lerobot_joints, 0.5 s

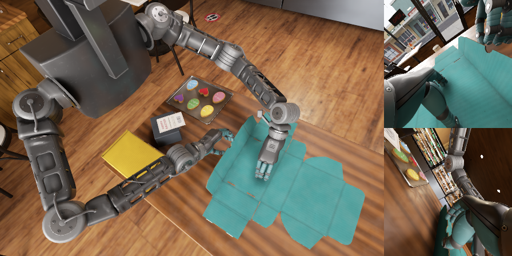R joints 61 34 -92 109 56 -16 -22, 438 109 73, 40 44 -81, -17 90 40, 42, tips 8 18 124, 21 74 125, 4 74 125, -12 75 122. L joints 46 33 -48 76 81 -69 -57, 590 155 17, 3 0 -100, -18 98 0, 96, tips 16 12 123, 21 -106 124, 7 -101 125, -13 -107 122. Torso joints 325. Base. Camera 698 -239 839, -45 36 -82, 77 63 -14
{"right_j1.pos": 61.4, "right_j2.pos": 33.8, "right_j3.pos": -91.7, "right_j4.pos": 109.2, "right_j5.pos": 56.3, "right_j6.pos": -15.5, "right_j7.pos": -22.4, "right_grip.pos": 43, "right_thumb_x.pos": 8.3, "right_thumb_y.pos": 17.6, "right_thumb_z.pos": 123.8, "right_index_x.pos": 21.0, "right_index_y.pos": 74.2, "right_index_z.pos": 125.5, "right_middle_x.pos": 4.1, "right_middle_y.pos": 74.2, "right_middle_z.pos": 125.2, "right_ring_x.pos": -12.4, "right_ring_y.pos": 74.9, "right_ring_z.pos": 121.8, "left_j1.pos": 45.7, "left_j2.pos": 32.8, "left_j3.pos": -48.1, "left_j4.pos": 75.9, "left_j5.pos": 81.2, "left_j6.pos": -69.3, "left_j7.pos": -56.7, "left_grip.pos": 100, "left_thumb_x.pos": 15.5, "left_thumb_y.pos": 12.0, "left_thumb_z.pos": 123.1, "left_index_x.pos": 21.1, "left_index_y.pos": -106.0, "left_index_z.pos": 124.1, "left_middle_x.pos": 7.5, "left_middle_y.pos": -101.0, "left_middle_z.pos": 124.9, "left_ring_x.pos": -12.6, "left_ring_y.pos": -106.7, "left_ring_z.pos": 121.6, "t1.pos": 324.5, "forward.pos": 0.0, "left.pos": 0.0, "turn_left.pos": 0.0}

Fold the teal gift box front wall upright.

{"right_j1.pos": 80.8, "right_j2.pos": 30.9, "right_j3.pos": -112.0, "right_j4.pos": 105.0, "right_j5.pos": 79.3, "right_j6.pos": 0.9, "right_j7.pos": -30.6, "right_grip.pos": 45, "right_thumb_x.pos": 12.1, "right_thumb_y.pos": 16.5, "right_thumb_z.pos": 124.6, "right_index_x.pos": 20.9, "right_index_y.pos": 74.3, "right_index_z.pos": 125.4, "right_middle_x.pos": 4.1, "right_middle_y.pos": 73.6, "right_middle_z.pos": 125.3, "right_ring_x.pos": -12.4, "right_ring_y.pos": 74.2, "right_ring_z.pos": 121.7, "left_j1.pos": 45.9, "left_j2.pos": 32.5, "left_j3.pos": -49.8, "left_j4.pos": 75.2, "left_j5.pos": 79.6, "left_j6.pos": -70.5, "left_j7.pos": -55.9, "left_grip.pos": 100, "left_thumb_x.pos": 15.7, "left_thumb_y.pos": 13.0, "left_thumb_z.pos": 123.0, "left_index_x.pos": 21.1, "left_index_y.pos": -105.7, "left_index_z.pos": 124.2, "left_middle_x.pos": 9.3, "left_middle_y.pos": -95.9, "left_middle_z.pos": 128.7, "left_ring_x.pos": -12.6, "left_ring_y.pos": -106.9, "left_ring_z.pos": 121.5, "t1.pos": 323.7, "forward.pos": 0.0, "left.pos": -0.2, "turn_left.pos": 0.0}
